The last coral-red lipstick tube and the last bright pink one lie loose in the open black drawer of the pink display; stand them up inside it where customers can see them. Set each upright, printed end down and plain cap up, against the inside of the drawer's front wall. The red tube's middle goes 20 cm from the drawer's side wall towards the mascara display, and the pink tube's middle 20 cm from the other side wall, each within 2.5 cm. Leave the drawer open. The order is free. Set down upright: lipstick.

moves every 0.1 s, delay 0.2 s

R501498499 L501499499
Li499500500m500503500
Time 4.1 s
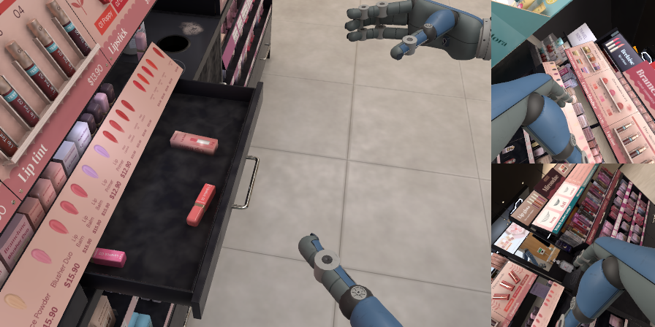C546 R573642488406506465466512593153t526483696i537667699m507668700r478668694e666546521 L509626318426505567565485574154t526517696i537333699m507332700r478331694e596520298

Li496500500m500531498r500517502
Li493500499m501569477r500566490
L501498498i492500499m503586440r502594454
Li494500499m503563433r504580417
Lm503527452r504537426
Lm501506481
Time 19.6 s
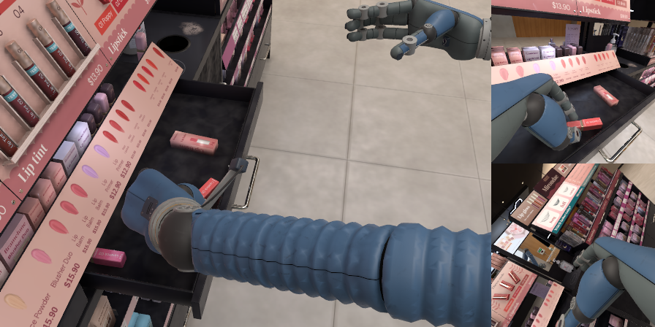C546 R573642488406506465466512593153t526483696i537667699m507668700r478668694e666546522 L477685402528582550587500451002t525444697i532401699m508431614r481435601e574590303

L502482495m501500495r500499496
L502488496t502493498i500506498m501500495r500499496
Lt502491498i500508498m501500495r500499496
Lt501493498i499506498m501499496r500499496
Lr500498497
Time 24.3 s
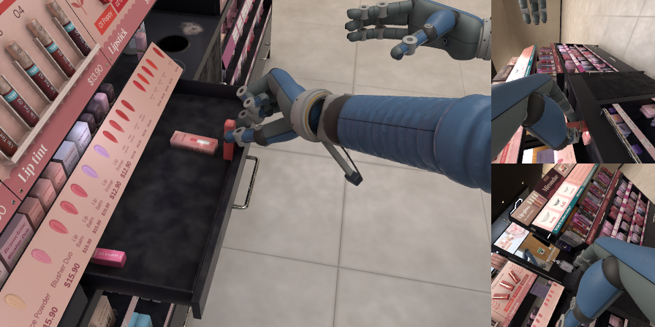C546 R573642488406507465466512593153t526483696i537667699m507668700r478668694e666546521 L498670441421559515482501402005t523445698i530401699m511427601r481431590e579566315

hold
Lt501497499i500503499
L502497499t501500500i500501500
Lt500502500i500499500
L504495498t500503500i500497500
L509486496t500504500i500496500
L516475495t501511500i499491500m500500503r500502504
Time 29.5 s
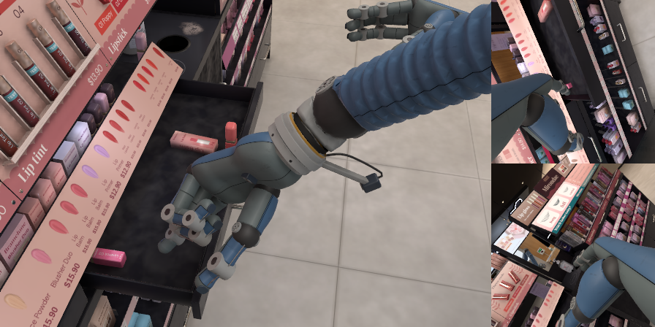C546 R573642488406507465466512593153t526483696i537667699m507668700r478668694e666546521 L484656345457546422563454438064t527457698i542305685m511430620r481435606e595533325

L495514488499497500500i500497498
L498509494i500497498
hold
Li501497498
hold
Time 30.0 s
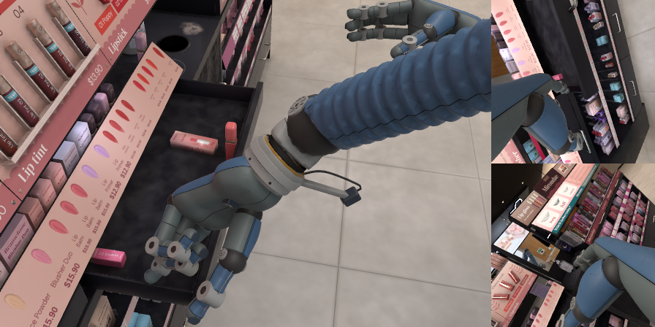C546 R573642488406507465466512593153t526483696i537667699m507668700r478668694e667546522 L482661340462545419566452442066t527457698i542302683m511430620r481435606e591539325

L501499498i502497498
Li501497498
Li500497498
Li500497498
L502498500i500497498
Li500497498
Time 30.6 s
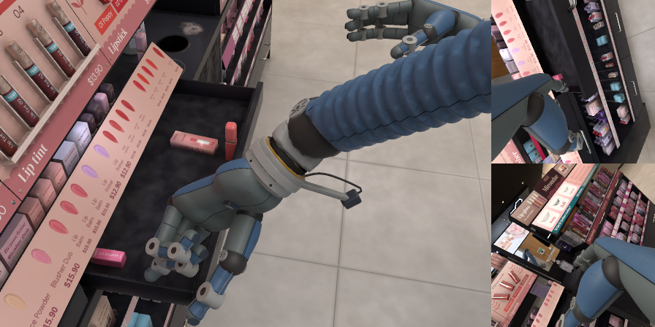C546 R573642488406507465466512593153t526483696i537667699m507668700r478668694e666546522 L482662340461545419566452442068t527457698i544296679m511430620r481435606e591539325

Lt500501500i500497498
Li500497498
hold
Li500497497
L499502498500500501500
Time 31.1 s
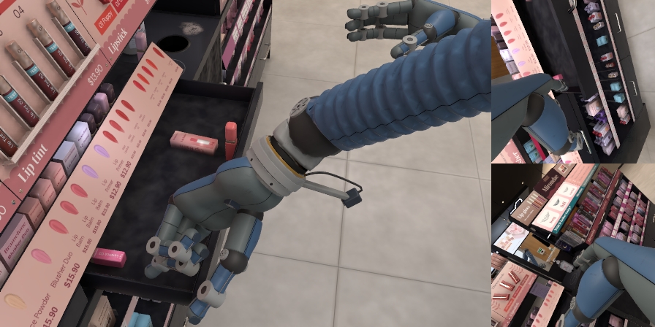C546 R573642488406506465466512593153t526483696i537667699m507668700r478668694e666546522 L482662340461545419566452442071t527458698i544292676m511430620r481435606e592539325

L497509497500500503500i500497497
L493516496499500505500i500497497
L490521496499500508500i500497497
L487521497498500509500i500497497e490535512
L485517497498500511500e489536509
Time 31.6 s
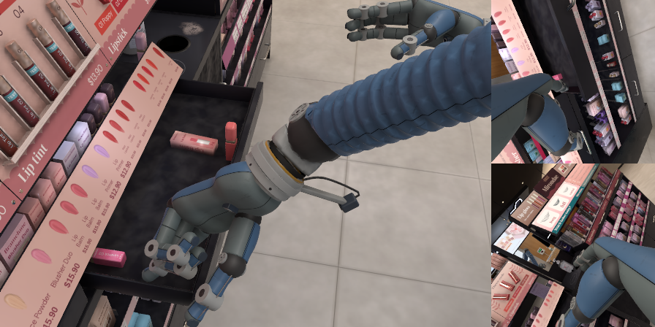C546 R573642488406507465466512593153t526483696i537667699m507668700r478668694e666546522 L480665339460543419568454443069t527458698i543295678m511430620r481435606e591544328

L484512497498500511500e490535508
L484508497498500510500
L485505497498500509500i499497497
L488502497498499507500i498497497e493529506
R501498499 L491500496498499506500i497497497e493524501
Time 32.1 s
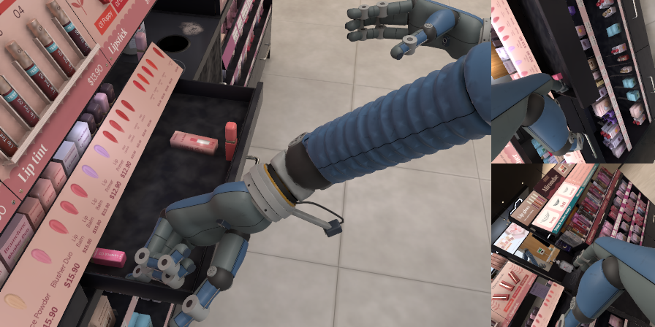C546 R573642488406507465466512593153t526483696i537667699m507668700r478668694e666546522 L473672341454536419573463442070t527458698i544295678m511430620r481435606e588553331

Li496497497
hold
hold
L499497495499497501500i498497497
Li499497497
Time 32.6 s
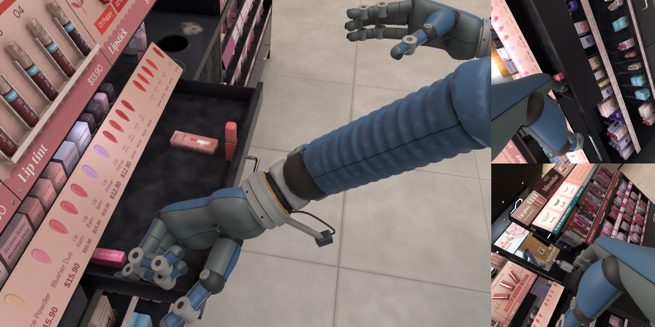C546 R573642488406507465466512593153t526483696i537667699m507668700r478668694e666546522 L471673341451533419574466442070t527458698i542294677m511430620r481435606e587556331

Li500497497
R501498498 Li501497497
L499496498i502497497
L500495503498496502500i502497497e497520505
L502495511e495524504
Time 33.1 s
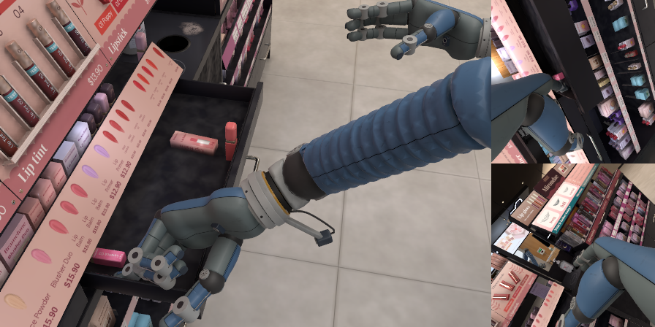C546 R573642488406506465466512593153t526483696i537667699m507668700r478668694e666546522 L470672341451533419574466442070t527458698i544294677m511430620r481435606e587556331

L504497519e495527505
L505499524499498501500i498497497e498526509
L504499528499499502500i499497497
L502500529499500503500e501531516
R501498499 L499501529499500504500i500497498e499537512
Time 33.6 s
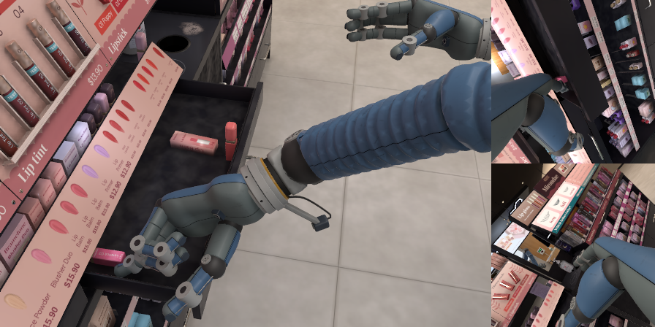C546 R573642488406507465466512593153t526483696i537667699m507668700r478668694e666546522 L471672349454531416577466446069t527458698i543297680m511430620r481435606e587562333

L496502527500500504500e498540510
L492503525500501505500
L490502523499501505500i501497498
L489502521499502506500i501497498
L489501518499502506500
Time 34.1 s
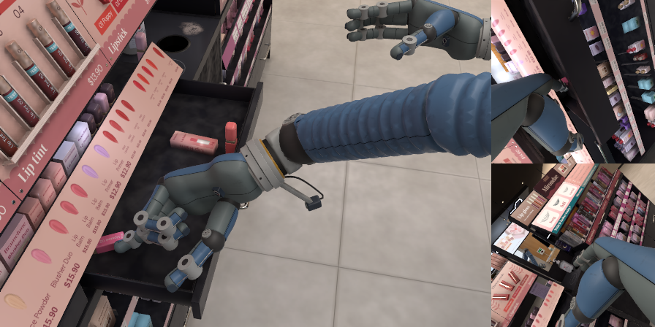C546 R573642488406507465466512593153t526483696i537667699m507668700r478668694e666546521 L468673361454527416579469447070t527458698i543294678m511430620r481435606e587575339

L489502514500502505500i500497497
L490501511500502504500i500497497
L491501509500502504500
L494500505i500496496
L497499502i500495496
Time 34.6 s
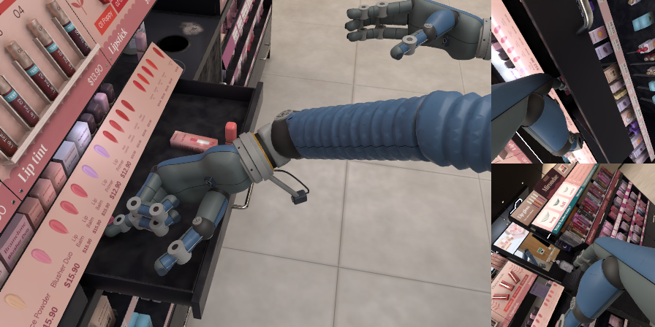C546 R573642488406507465466512593153t526483696i537667699m507668700r478668694e666546521 L463674368452523415581474447072t527458698i544290674m511430620r481435606e589588344

Li501494495
L501497498500501501500i501494495
Li500497497
Li500497497
hold
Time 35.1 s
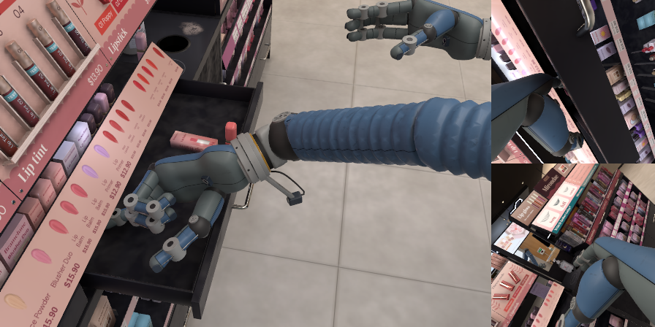C546 R573642488406506465466512593153t526483696i537667699m507668700r478668694e666546521 L462674369451522416581475446076t527458698i545282667m511430620r481435606e590591345

L505496495499502500500i500499499
L509493488498504499500t500499500e491485487
L513489481496507499500e488469479
L515485474495509499500t499500500
L517482468493511498500t500501500
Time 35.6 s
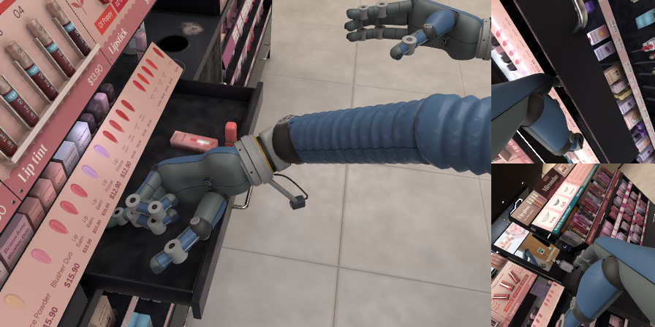C546 R573642488406506465466512593153t526483696i537667699m507668700r478668694e666546522 L464673367447520418578474443076t527457698i545281666m511430620r481435606e588582341

L518479465492512498500
L514476459490514498500t500501500
L507472452488517499500t500502501
L497470448487518499500
L487471451488517499500
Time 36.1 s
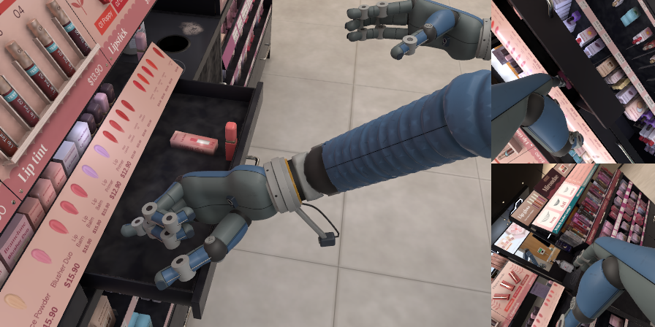C546 R573642488406506465466512593153t526483696i537667699m507668700r478668694e666546522 L469664353429511430563465430077t527458698i545281666m511430620r481435606e586556330

L480479459489514500500t500501500e493485468
L477489468491511501500e493499480
L480501479493507501500e493511492
L486508488496504501500e494517501
R502498500 L493509495
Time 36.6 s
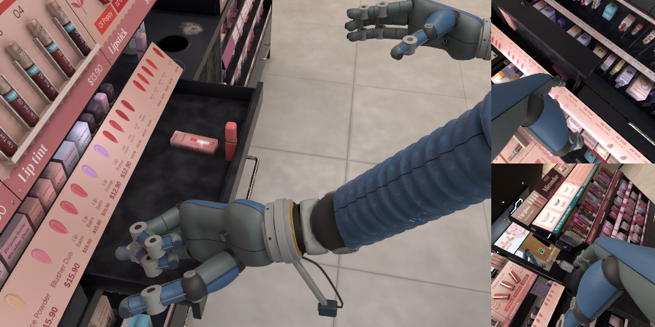C546 R573642488406507465466512593153t526483696i537667699m507668700r478668694e666546522 L461657338415502447546455424079t527460699i545281666m511430620r481435606e585546316

hold
L501501498500500500500
L502499498
R501498498
hold
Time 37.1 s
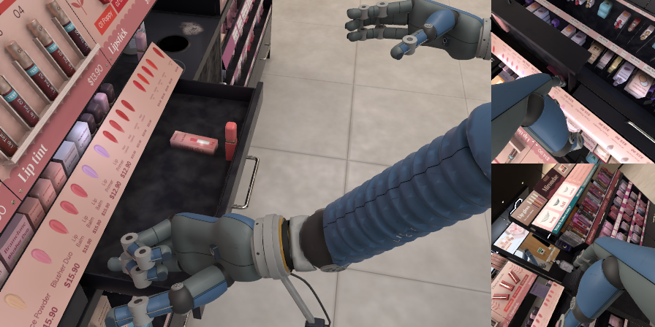C546 R573642488406506465466512593153t526483696i537667699m507668700r478668694e667546522 L459659337414501448545453424079t527460699i545281666m511430620r481435606e584549317

L502497506
L505495516
L509492531
L512490542e509506529
L514489549e510507532
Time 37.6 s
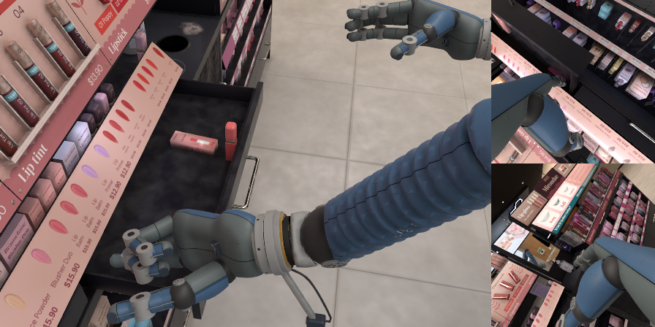C546 R573642488406507465466512593153t526483696i537667699m507668700r478668694e666546522 L459658342414501449545453424079t527460699i545281666m511430620r481435606e585549320

L515489550e511507532
L514490547e507509523
L512491543e501513513
L509497536e498517509
L505503528e498521511
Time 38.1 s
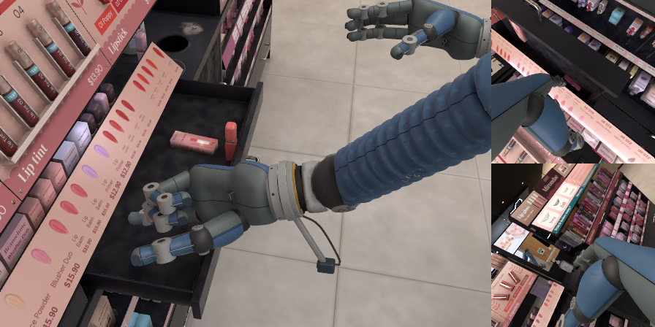C546 R573642488406506465466512593153t526483696i537667699m507668700r478668694e666546522 L465655363415501448546453424079t527460699i545281666m511430620r481435606e589549331

L502509519
L500514511
L499511505
hold
hold
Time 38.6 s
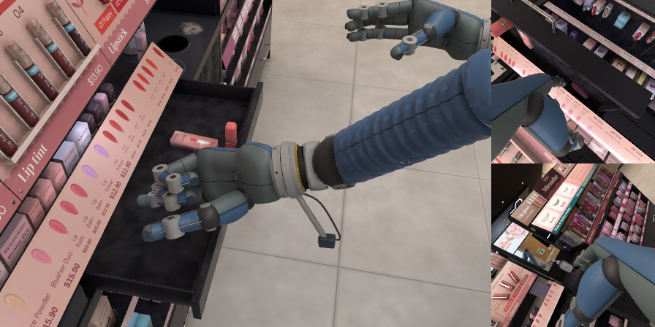C546 R573642488406507465466512593153t526483696i537667699m507668700r478668694e666546522 L465659372415501448546453425079t527460699i545281666m511430620r481435606e589556335

hold
hold
hold
hold
hold
L501498497
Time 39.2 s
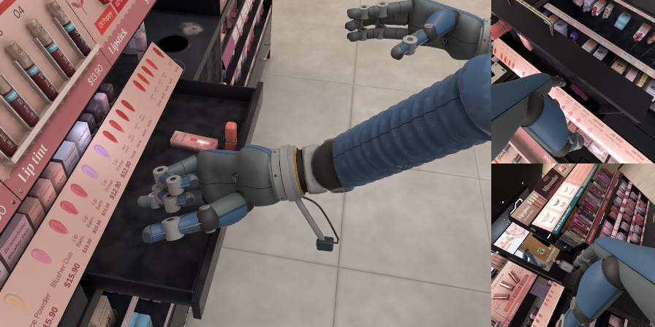C546 R573642488406506465466512593153t526483696i537667699m507668700r478668694e666546522 L465659372414501448545453424079t527460699i545281666m511430620r481435606e589556335

hold
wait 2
L500499499
L495503500500500501500
L489508502501500503500
L482513503501500505500
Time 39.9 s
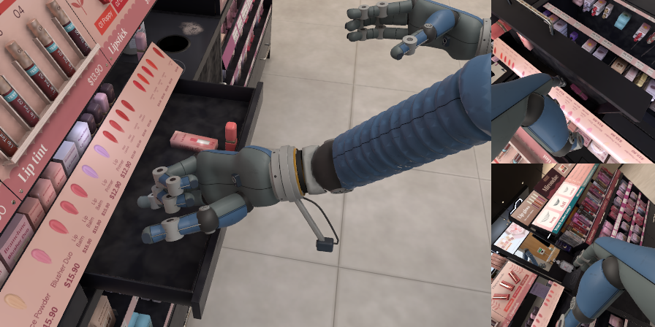C546 R573642488406506465466512593153t526483696i537667699m507668700r478668694e666546522 L465659372414501448545453424079t527460699i545281666m511430620r481435606e589556334

L478516505502500506500
L476516505501501507500
L476514505501501507500
L477511504501502506500
L479508504502502505500
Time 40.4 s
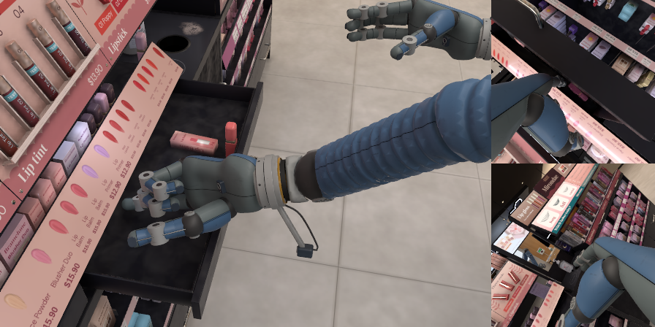C546 R573642488406507465466512593153t526483696i537667699m507668700r478668694e666546521 L456665373415496447550458424079t527460699i545281666m511430620r481435606e586573337

L481505502501502504500
L484503501501502503500
L487501500501502502500
L490499499501502502500
L494499498
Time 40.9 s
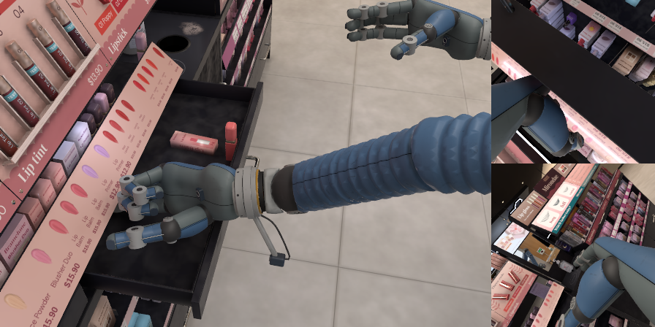C546 R573642488406507465466512593153t526483696i537667699m507668700r478668694e667546522 L447669375416490447552462424079t527460699i545281666m511430620r481435606e586586338

hold
hold
L502498499
hold
hold
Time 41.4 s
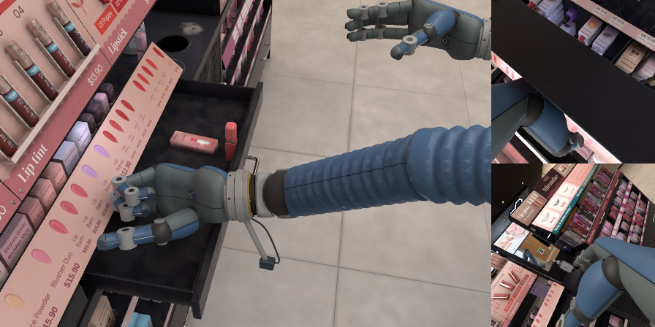C546 R573642488406506465466512593153t526483696i537667699m507668700r478668694e667546522 L444669375415490448552463423079t527460699i545281666m511430620r481435606e585588338

hold
hold
L502498499
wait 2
L506497494
L511496489500500499500e496495494
L517495483499500498500
L520494481499500496500
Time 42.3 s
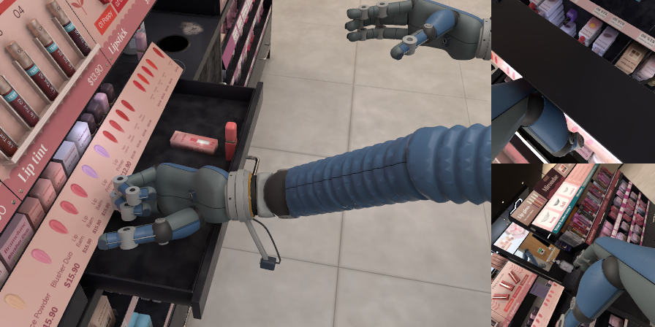C546 R573642488406506465466512593153t526483696i537667699m507668700r478668694e666546522 L446669375415490448551463423079t527460699i545281666m511430620r481435606e585586337

L520495478499499496500
L519495478499499496500
L516495477499498496500
L513495478
L509496478500498497500
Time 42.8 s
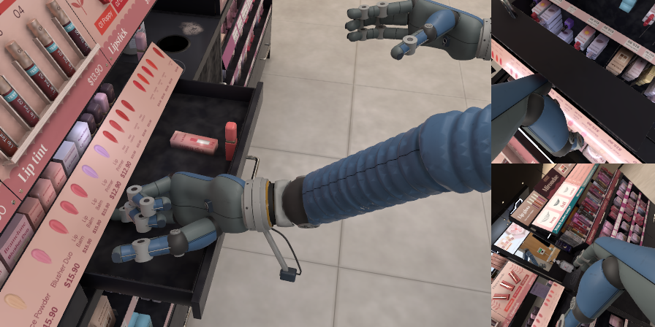C546 R573642488406506465466512593153t526483696i537667699m507668700r478668694e666546522 L454667367414494450548459422079t527460699i545281666m511430620r481435606e584572332

L507497480
L505497482499499498500
L504497485
L503498490
hold
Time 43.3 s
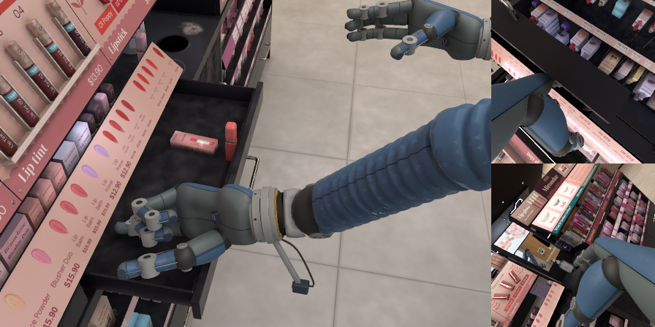C546 R573642488406506465466512593153t526483696i537667699m507668700r478668694e666546522 L457667359414497449547457423079t527460699i545281666m511430620r481435606e584565329

hold
hold
L501498502503501499500i490526519
L501498506507503497500i482575534
L501498511510506495500
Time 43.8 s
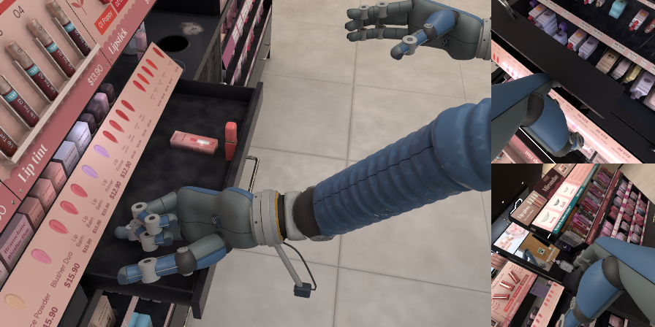C546 R573642488406506465466512593153t526483696i537667699m507668700r478668694e666546522 L457667359414497449547457423077t527460699i542286670m511430620r481435606e584565329

L501499514512507493500i493548513e493496478
L502500517514509491500i499520502
L501499519515509490500i500513500
L500499521517510488500i500513500
L500499523517510487500i500512500
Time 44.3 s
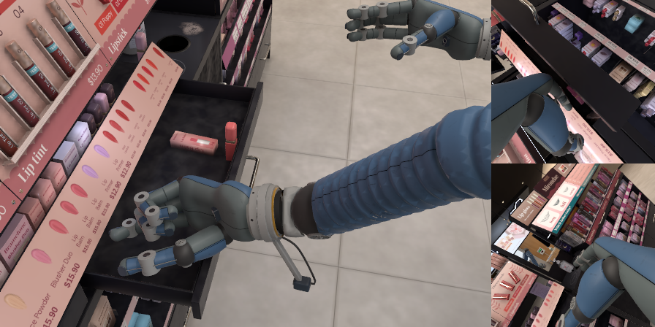C546 R573642488406506465466512593153t526483696i537667699m507668700r478668694e666546522 L457668366410514458535467412038t527461699i527363700m511430620r481435606e581560319

L499500524518510486500i500512500
L499500524517510485500i500512500
L499501524517509485500i500512500
L498500524515509484500i501511500
L498501523514508485500t500497499i500501500m500500499
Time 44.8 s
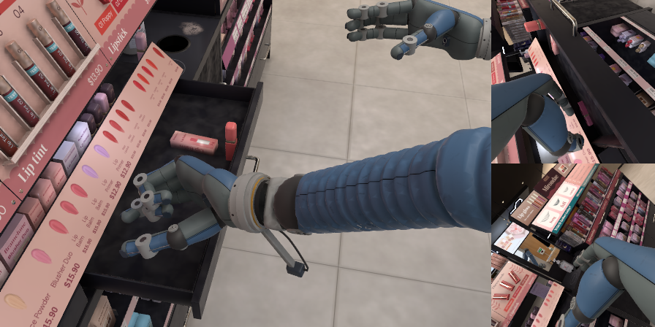C546 R573642488406507465466512593153t526483696i537667699m507668700r478668694e666546522 L456671378412541477519485403029t527460699i527382700m511430620r481435606e578560305

L497502521513507485500t500492498i500504499m500500496r500500497
L497510516510505488500t500499500i500501500m499500500r501500500
L495517511508504491500t500496499i500507499m500500499r500500498
L492522505t500492498i501512498m500500495r500499496
L488522500t500504500i500501500m500500502r500500501
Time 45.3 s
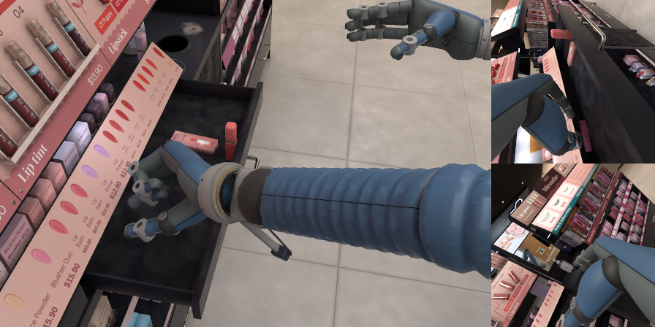C546 R573642488406507465466512593153t526483696i537667699m507668700r478668694e666546522 L455675388421561491509498400021t527456698i528388699m511430618r482435605e575569298

L486518498i500498501m500500503
L487515498m500500504
L489511498m500500502
L492509498
L494506498
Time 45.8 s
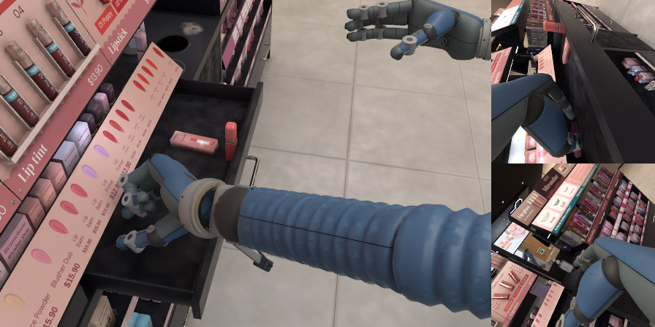C546 R573642488406507465466512593153t526483696i537667699m507668700r478668694e666546522 L449684388422562494508500400024t527460698i528390700m511430619r482435606e574582299

L496504498
hold
hold
L501498499
hold
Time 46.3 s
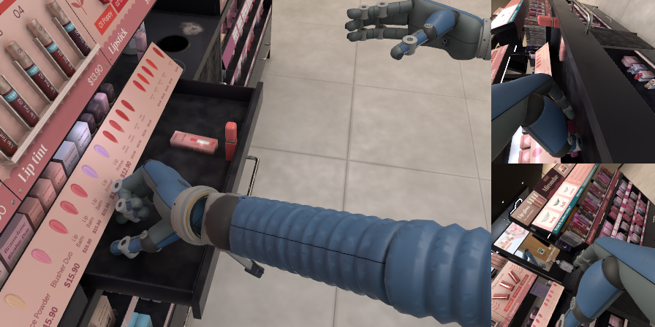C546 R573642488406507465466512593153t526483696i537667699m507668700r478668694e667546522 L447686388422562494508500400024t527460698i528390700m511431620r482435606e574587299

hold
L509492498497497505500
L517485497493494510500e505469524
L527477496488490515500e512448545
L531474491483486517500e522443568
L532472487479483517500e532448588
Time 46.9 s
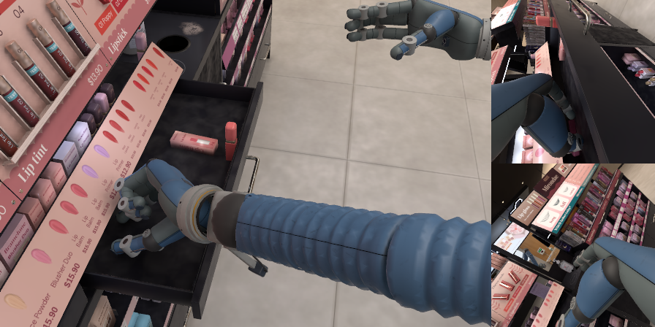C546 R573642488406506465466512593153t526483696i537667699m507668700r478668694e667546522 L449683388418556489511497401024t527460698i528390700m511431620r482435606e574577303

R501498499 L530471484476481517500e536464590
R500498498 L527472484476481514500e532481574
L525476485478482511500e523498553
L521480489481484508500e514509535
L519484492484486506500e508516524
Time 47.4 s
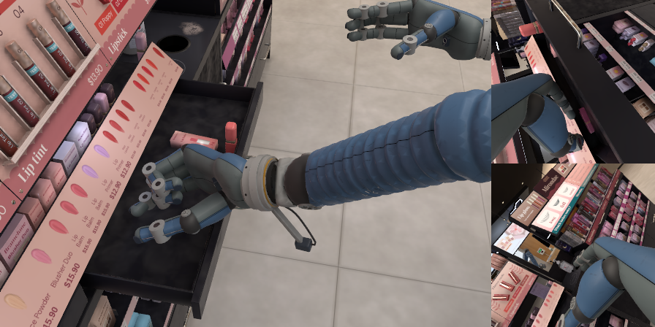C546 R573642488406506465466512593153t526483696i537667699m507668700r478668694e666546522 L461670382413527459536476410024t527460698i528390700m511431620r482435606e585560330

R502498499 L515487495487489504500e506517520
L512490496490492503500e506515518
L508493497493495502500e504514514
hold
hold
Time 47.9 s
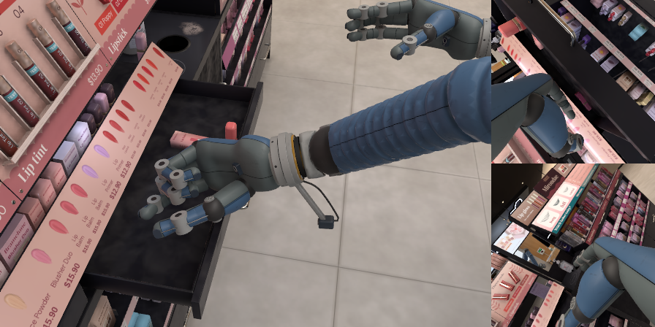C546 R573642488406507465466512593153t526483696i537667699m507668700r478668694e667546522 L468663379420511441552462423024t527460698i528390700m511431620r482435606e589562337

hold
L501498499
Lt500498501i502496500
Lt500498500i501492501
Li502492501
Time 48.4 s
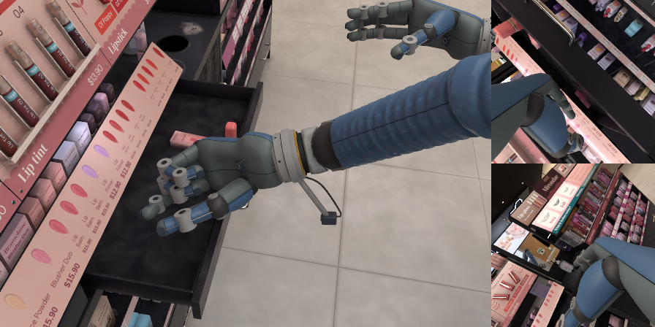C546 R573642488406506465466512593153t526483696i537667699m507668700r478668694e666546522 L468663379421509439553461425024t527460698i528389700m511431620r482435606e589562338

Li502492501
Li502492501
Li503492501
Li503492500
Li503492500
